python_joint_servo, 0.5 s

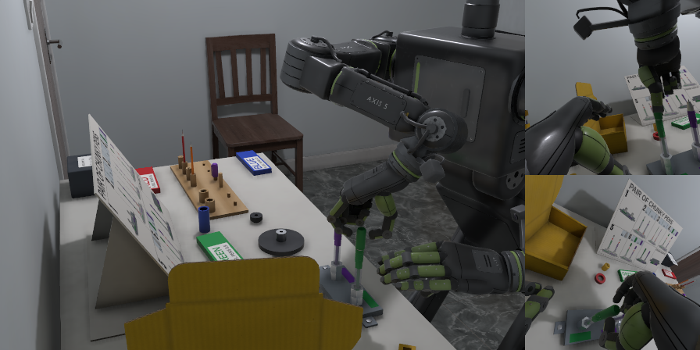R joints 98 -13 -100 89 76 -110 144, 396 94 140, 2 -2 -100, 71 -70 3, 14, tips 18 27 106, 17 67 108, 6 43 74, -10 40 66, -21 39 60. L joints -14 13 23 127 83 -57 -26, 397 201 122, 42 -67 -61, -74 14 -66, 96, tips 15 12 123, 21 -106 124, 4 -106 125, -13 -107 122, -28 -104 102. Torso joints 392. Base. Camera 967 656 600, -51 -76 -40, -83 56 -1
right.servo_j([1.711, -0.233, -1.747, 1.560, 1.326, -1.927, 2.517])
right.gripper.move(0.014)
right.move_thumb(0.018, 0.027, 0.106)
right.move_index(0.017, 0.067, 0.108)
right.move_middle(0.006, 0.043, 0.074)
right.move_ring(-0.010, 0.040, 0.066)
right.move_little(-0.021, 0.039, 0.060)
left.servo_j([-0.249, 0.233, 0.400, 2.224, 1.442, -1.003, -0.456])
left.gripper.move(0.096)
left.move_thumb(0.015, 0.012, 0.123)
left.move_index(0.021, -0.106, 0.124)
left.move_middle(0.004, -0.106, 0.125)
left.move_ring(-0.013, -0.107, 0.122)
left.move_little(-0.028, -0.104, 0.102)
torso.move(0.392)
base.move(0.000, 0.000, 0.000)

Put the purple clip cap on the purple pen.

right.servo_j([1.821, 0.002, -1.688, 1.875, 1.334, -1.906, 2.416])
right.move_thumb(0.018, 0.026, 0.106)
right.move_middle(0.006, 0.044, 0.073)
right.move_ring(-0.010, 0.040, 0.065)
left.servo_j([-0.250, 0.232, 0.398, 2.225, 1.440, -1.002, -0.457])
